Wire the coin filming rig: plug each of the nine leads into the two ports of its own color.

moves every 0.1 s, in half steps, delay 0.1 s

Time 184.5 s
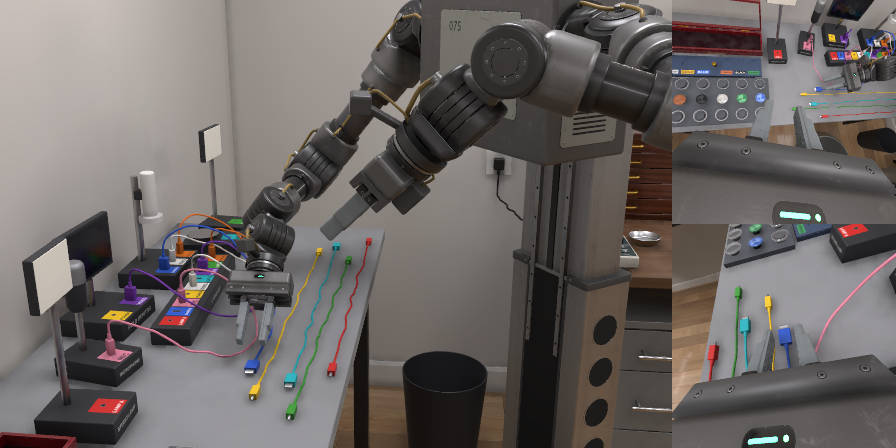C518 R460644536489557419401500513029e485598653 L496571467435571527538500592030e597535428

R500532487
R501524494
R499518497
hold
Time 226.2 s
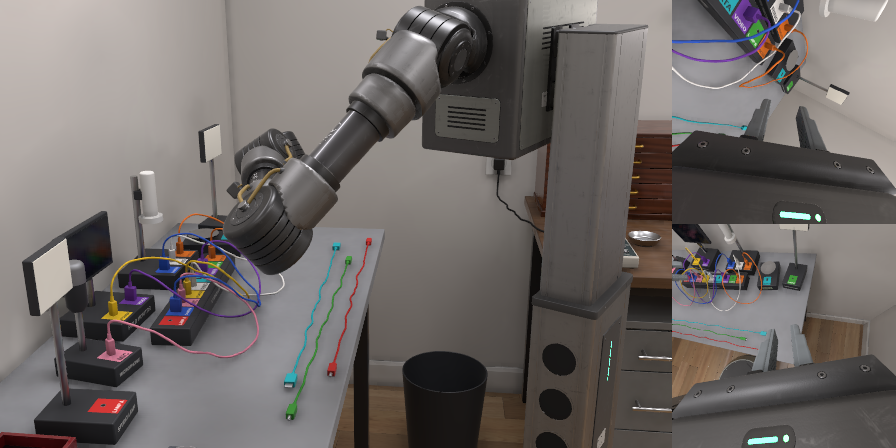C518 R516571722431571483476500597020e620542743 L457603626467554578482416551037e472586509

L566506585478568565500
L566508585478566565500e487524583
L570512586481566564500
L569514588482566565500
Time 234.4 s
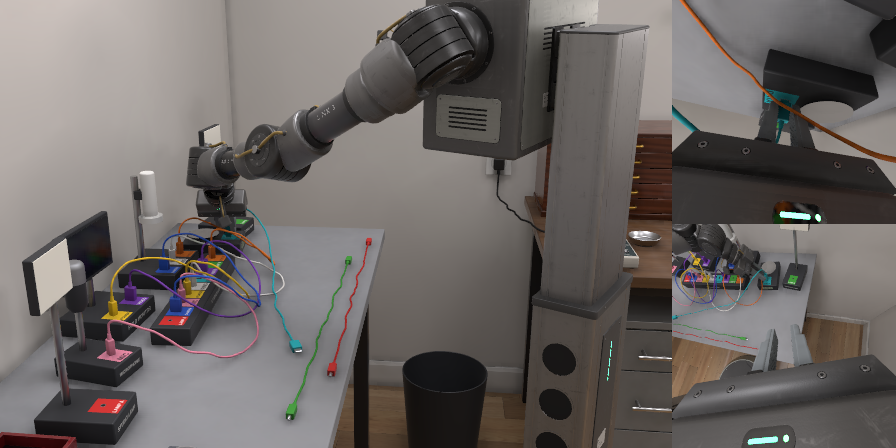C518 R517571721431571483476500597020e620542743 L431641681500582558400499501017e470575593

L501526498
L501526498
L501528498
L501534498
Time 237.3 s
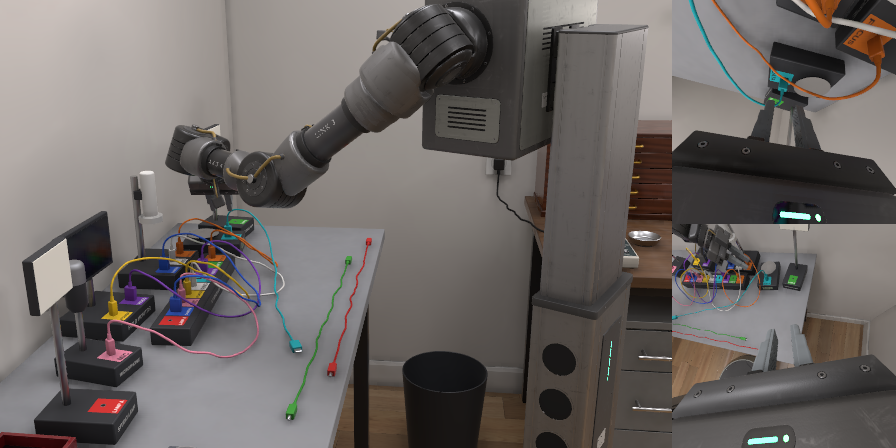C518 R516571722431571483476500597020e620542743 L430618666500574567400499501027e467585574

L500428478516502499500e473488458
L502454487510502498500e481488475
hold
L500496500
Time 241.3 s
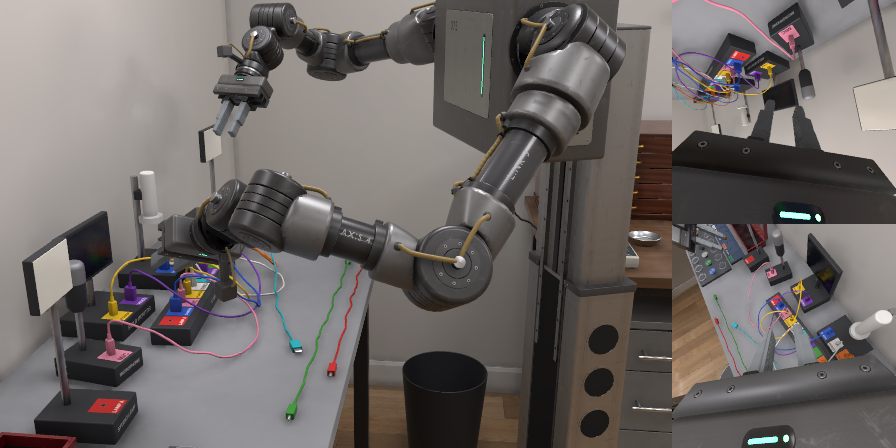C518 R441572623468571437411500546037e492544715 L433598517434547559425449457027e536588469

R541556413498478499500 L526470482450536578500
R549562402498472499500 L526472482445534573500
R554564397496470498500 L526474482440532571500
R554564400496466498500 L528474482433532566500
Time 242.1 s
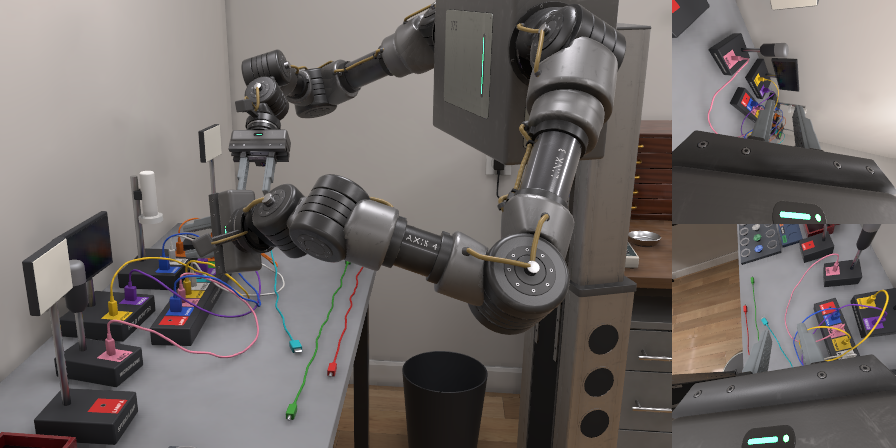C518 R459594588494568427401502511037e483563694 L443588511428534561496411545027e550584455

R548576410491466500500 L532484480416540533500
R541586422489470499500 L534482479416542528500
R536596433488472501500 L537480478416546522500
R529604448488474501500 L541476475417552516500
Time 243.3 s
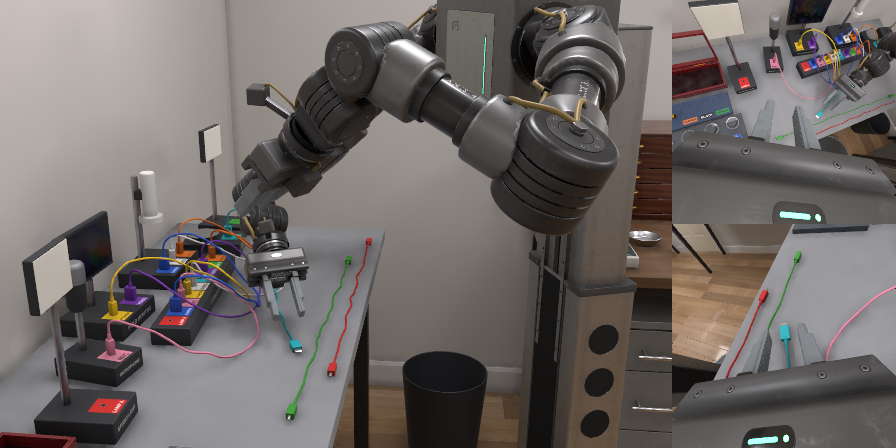C518 R475641557525557422405500469037e488587663 L467571495444571544562500579027e552545434

hold
R500498500 L502498501
hold
R500500500500500500489
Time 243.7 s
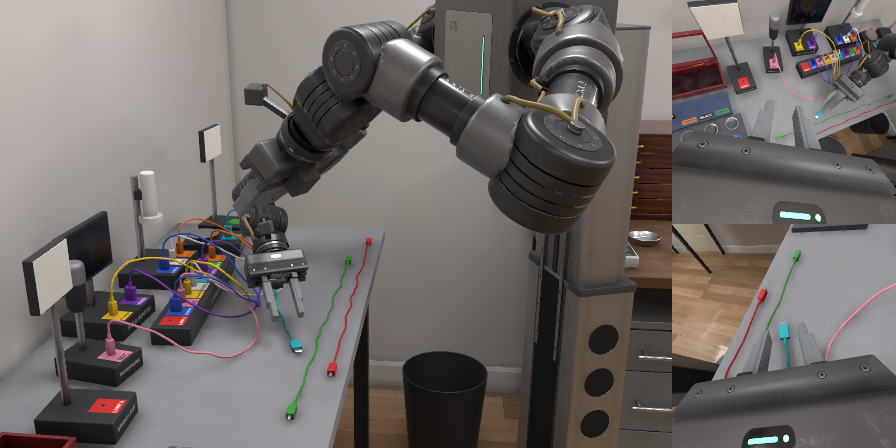C518 R475641557525557422405500470037e488588663 L467571496445571544562500579027e551545434

R503508493
R510516485500502500500
R514524476500504500500
R517530475501504498500
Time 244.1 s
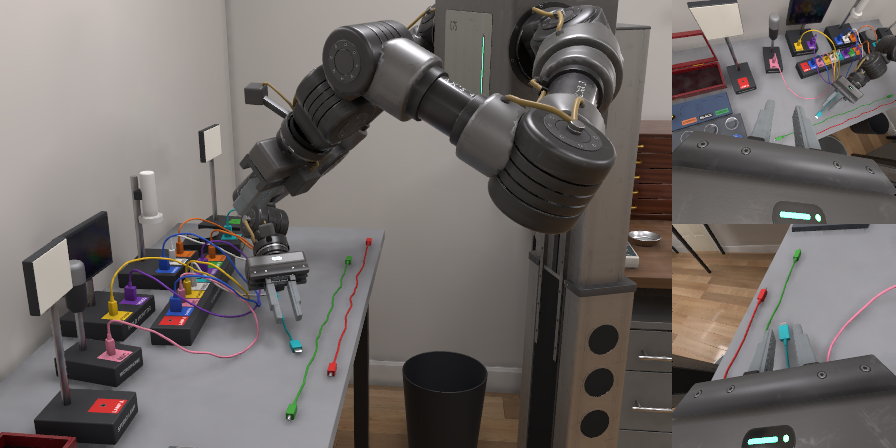C518 R475643556525557422405500470026e489588662 L467571496445571544562500579027e551545434

R513534477
R508534484500502500500 L500500500
R503526493
R501518498
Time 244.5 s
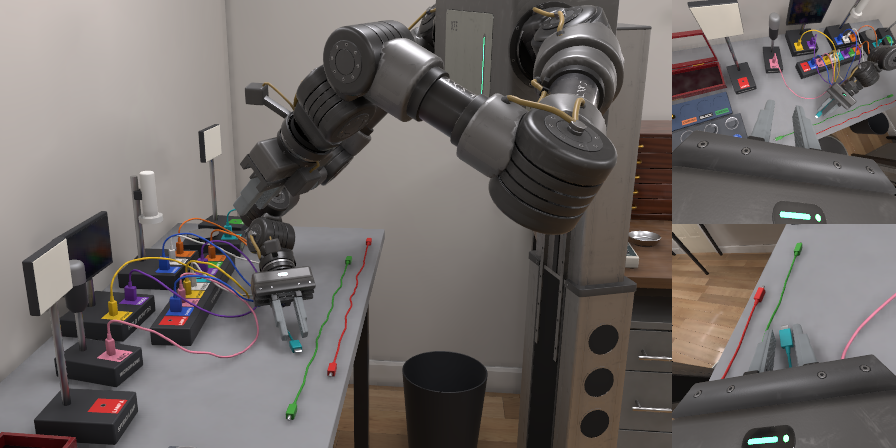C518 R478650551523557422404500472026e491592657 L467571495445571544562500579027e551545434

R501510498
hold
hold
R499498502500500500474
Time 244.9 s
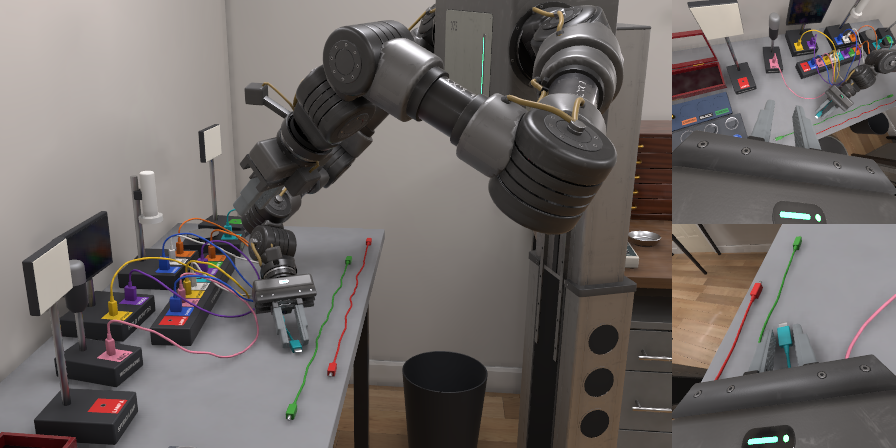C518 R478652551523557421404500472026e491592656 L467571496445571544562500579027e551545434

hold
hold
hold
hold
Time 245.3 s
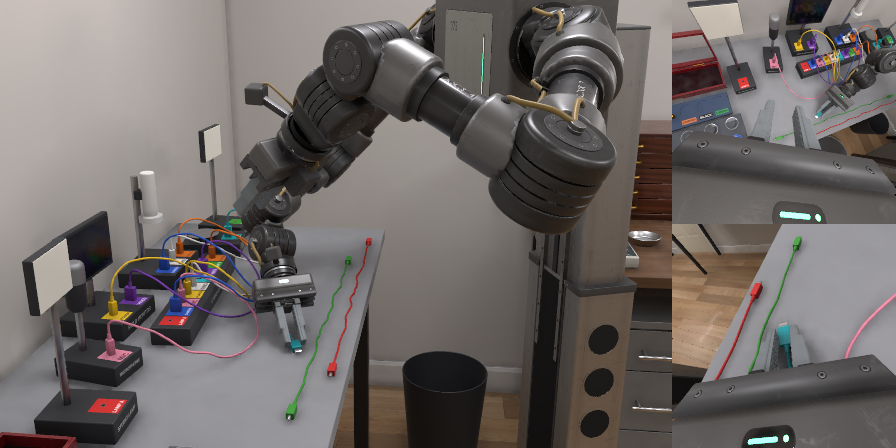C518 R478652551523557421404500472017e491592657 L467571496445571544562500579027e551545434

hold
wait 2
R500476500
R500448500499502497500
R496410503501514480500
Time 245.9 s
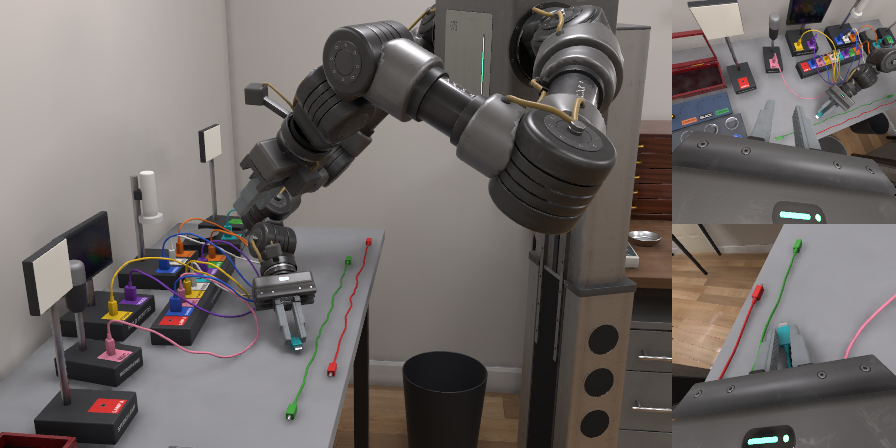C518 R478647551523557421404501472017e491591658 L467571495445571544562500579027e551545434

R492388507502528463500
R480388524503540448500
R467402537502544439500
R458420551502544435500
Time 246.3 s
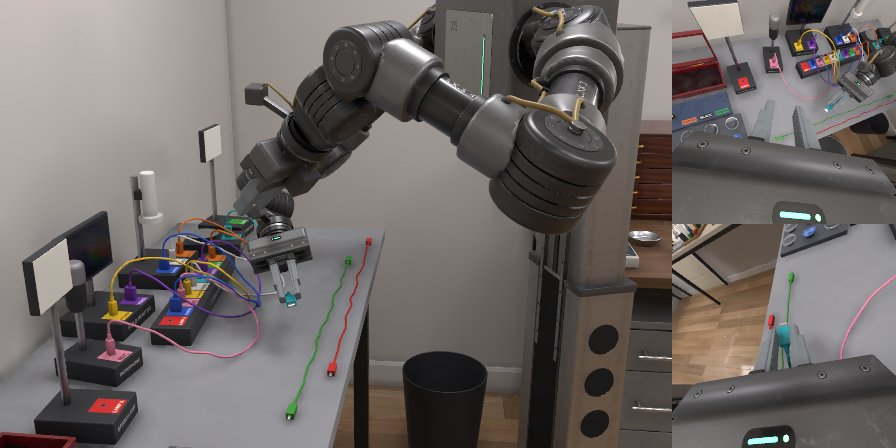C518 R474626555520552417405532497017e490588667 L467571495445571544562500579027e551545434

R453432553503544433500
R452444555506544432500
R452450555506542432500
R453454557507542430500e503492530
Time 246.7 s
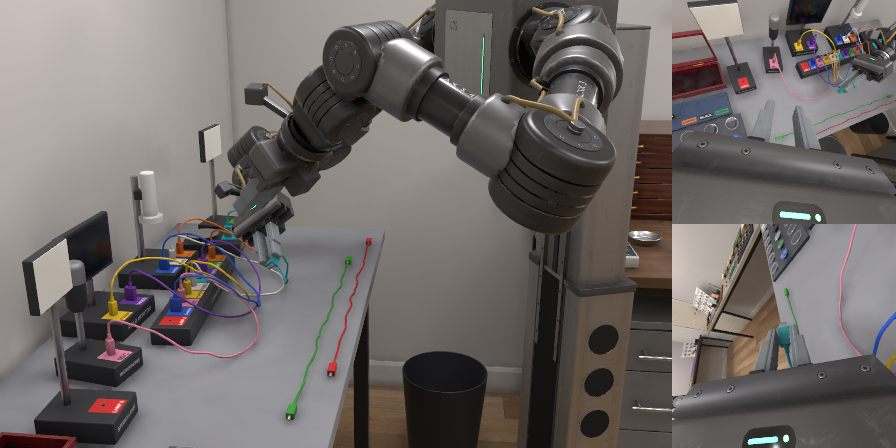C518 R465614566517546413433570523017e490586675 L467571496445571544562500579027e551545434

R453460557509542429500
R453464557511542430500
R449468560516544430500
R449476560517544431500
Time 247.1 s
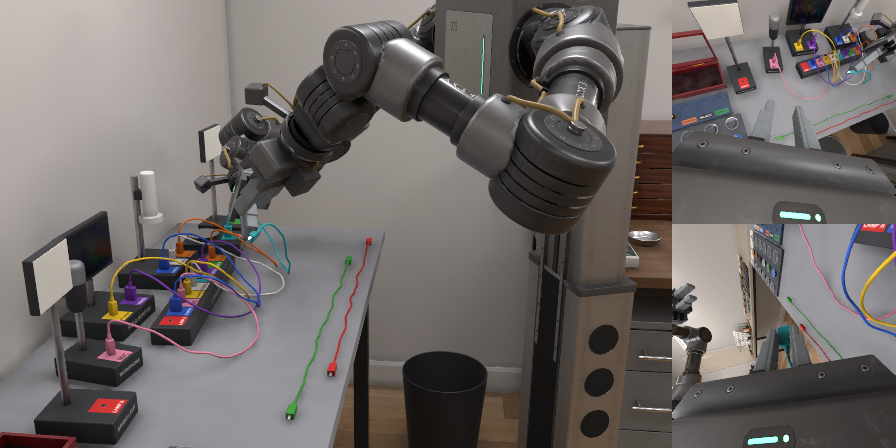C518 R455606578513545412482589543017e490583680 L467571496445571544562500579027e551545434

R448480562519544432500e483466525
R448486564519544432500e482456529
R447492565523548433500e477444535
R447500565524548436500e478444532
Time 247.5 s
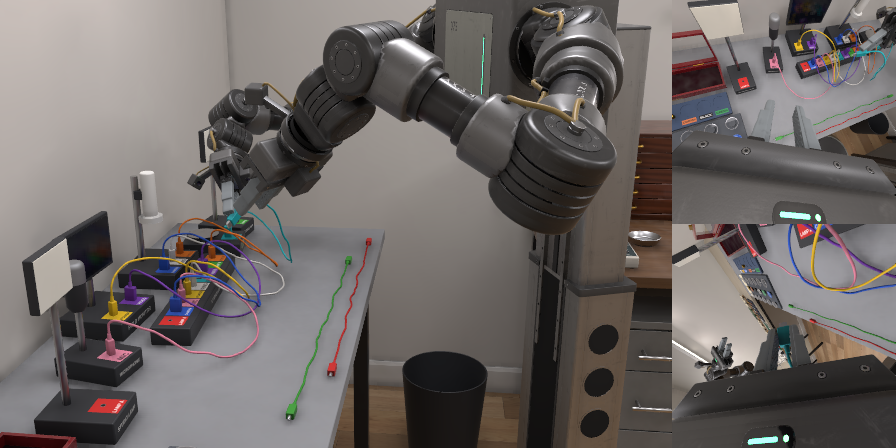C518 R445603590509552415537577551017e486575686 L467571496445571544562500579027e551545434

R445506569527550440500e476444526
R444512571527554440500e476442522
R442520570529556443500e476440517
R441534572530558446500e479448508
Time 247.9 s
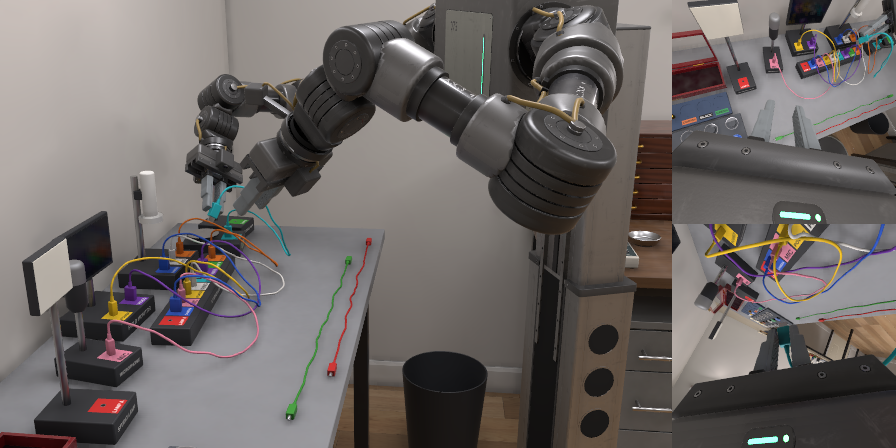C518 R433606604503564424581544540017e482563691 L467571496445571544562500579027e551545434

R445550569529560449500e480462499
R457578557529564454500e487486490
R469600541529562458500
R485610522521548470500
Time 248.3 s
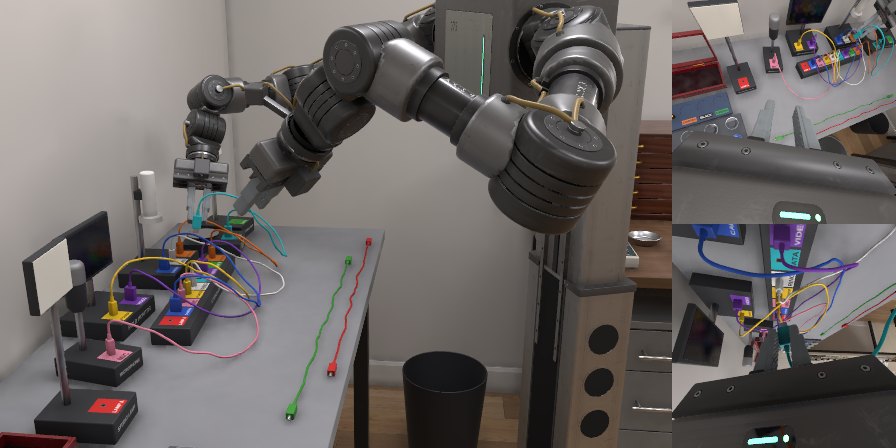C518 R424620616497578437599508506017e479559689 L467571496445571544562500579027e551545434

R496604509513532482500
R502582501
R503554499504506497500
R500526500
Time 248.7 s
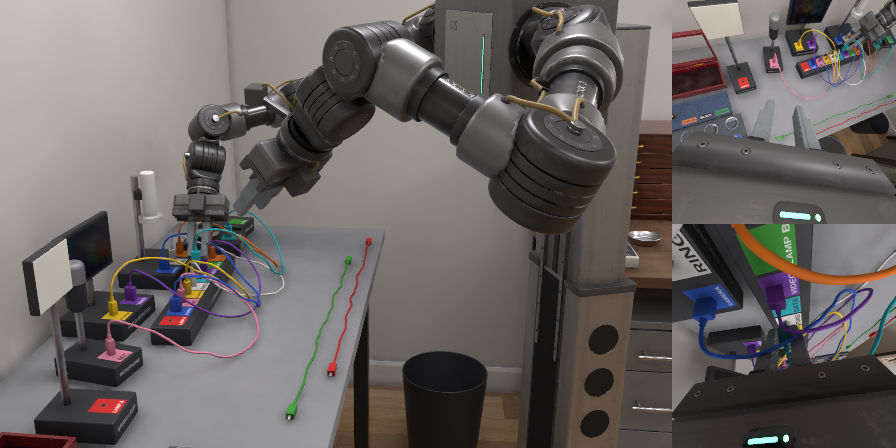C518 R424636617496582443600500492017e479565685 L467571496445571544562500579027e551545434

R500510500500500500500
hold
hold
hold
R502502501
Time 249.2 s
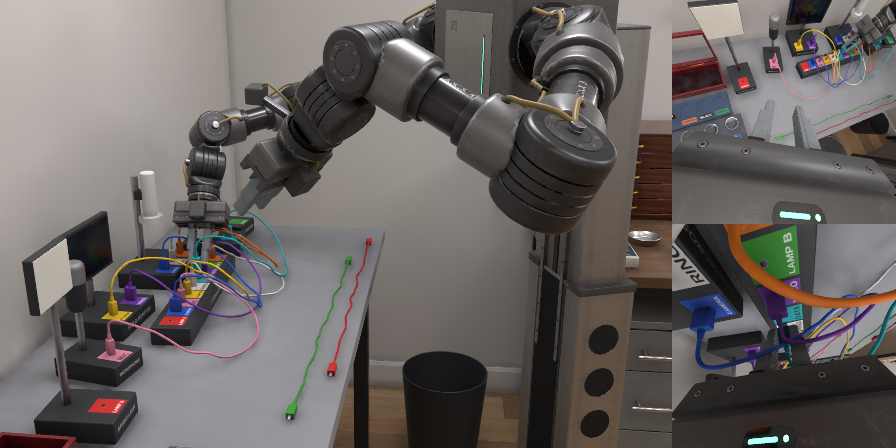C518 R424638617496582443600500492017e479566683 L467571496445571544562500579027e551545434

R502506501
R502510501
R502512501
R502512501
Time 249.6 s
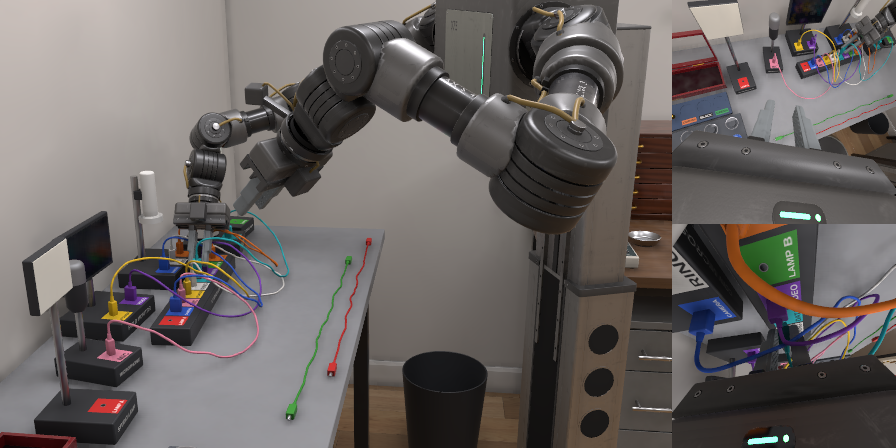C518 R424639617496582443600500492017e480567683 L467571496445571544562500579027e551545434

R502514501
R500514500
R500514500
R500518500
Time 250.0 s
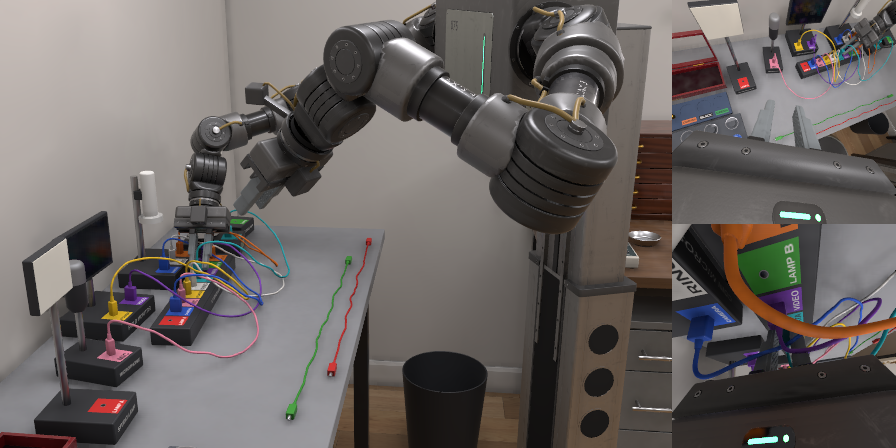C518 R424641617495582443600500492017e480568682 L467571496445571544562500579027e551545434

R500522500
R500526500
R500528500
R500532500503500499500
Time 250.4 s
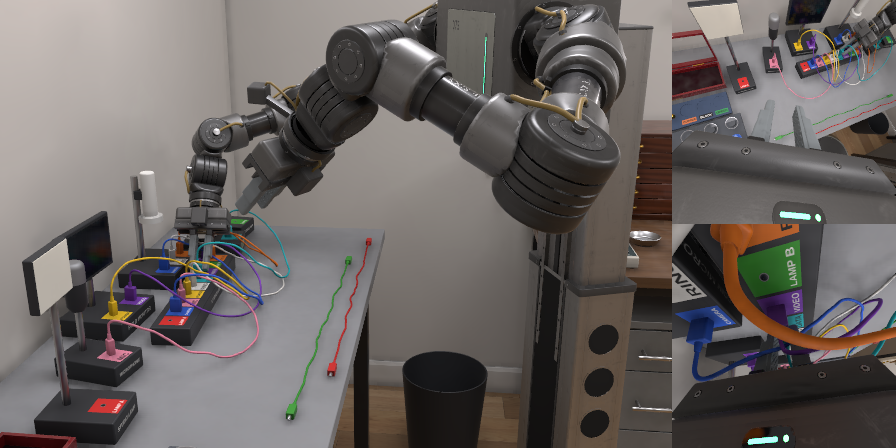C518 R424642617495581442600500492017e480568682 L468571496444571544562500579027e551545434

R500536500
R496504500501500498500
R498500499
R498496499500500500500
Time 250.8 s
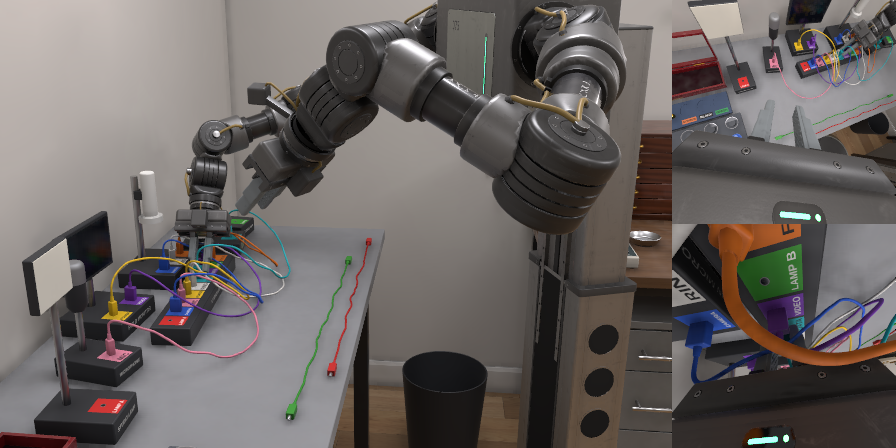C518 R424643617496581442600500492017e480569681 L467571495445571544562500579027e552545434

hold
hold
hold
R500500500500500500500
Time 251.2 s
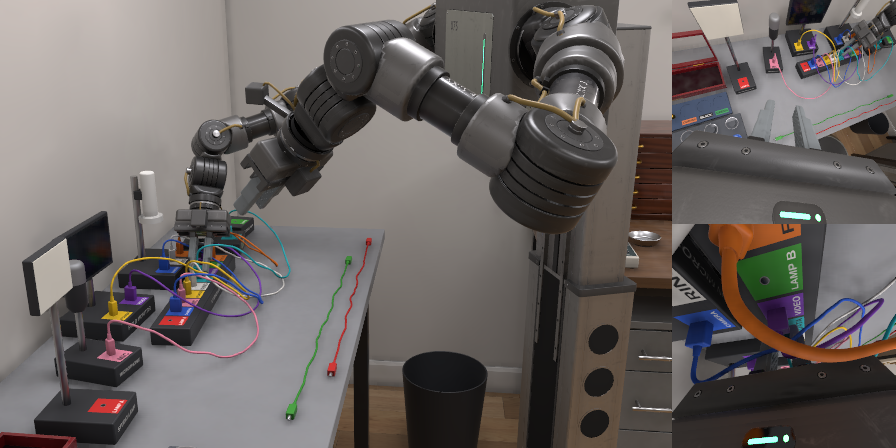C518 R424643617495582443600500492017e480569682 L467571496445571544562500579027e551545434

hold
hold
hold
R500500500500500500510
hold
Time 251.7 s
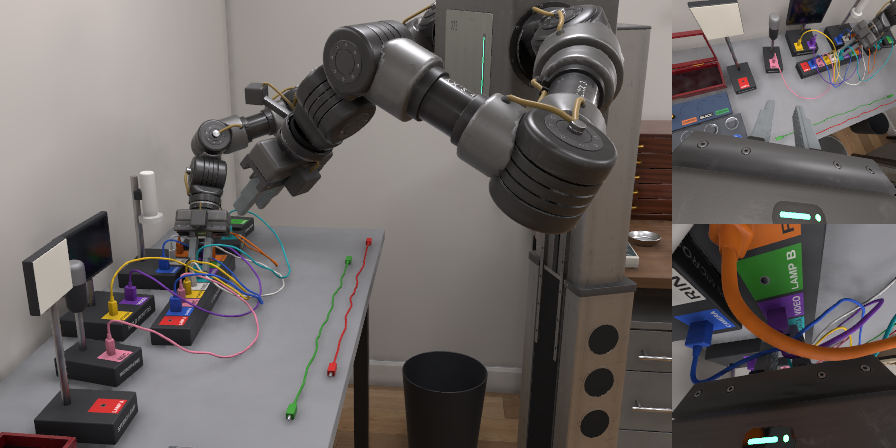C518 R424643617495582443600500492017e480568682 L467571496445571544562500579027e551545434

hold
hold
hold
R501490507
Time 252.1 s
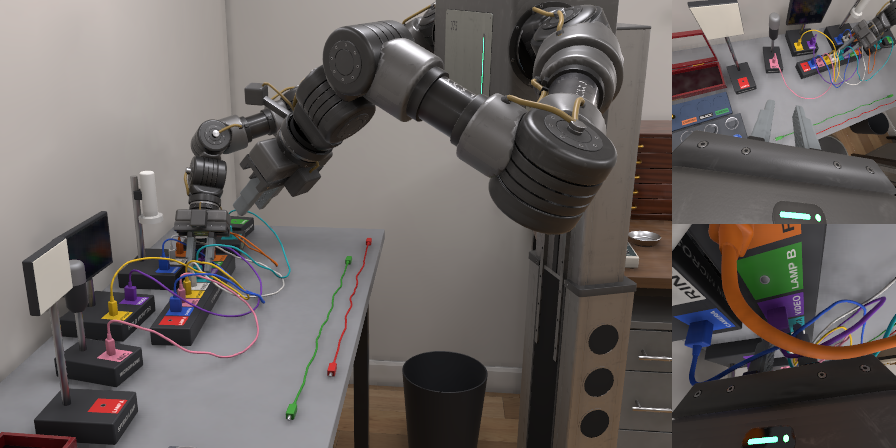C518 R424643617495582443600500492027e480568682 L467571496445571544562500579027e551545434

R503474517
R503448535
R505426551
R505408560493500501500
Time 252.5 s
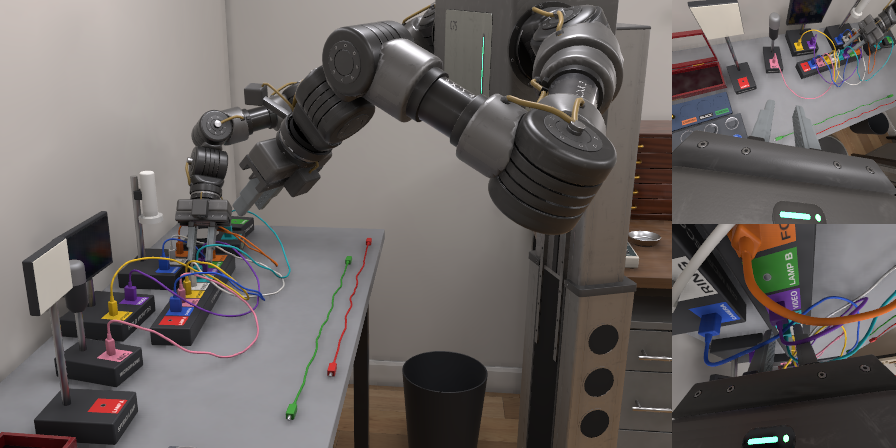C518 R424634623495582443600500492027e481564689 L467571495445571544562500579027e551545434

R506404556484500501500
R505400549477500502500
R503402539473498501500
R501412529478498500500
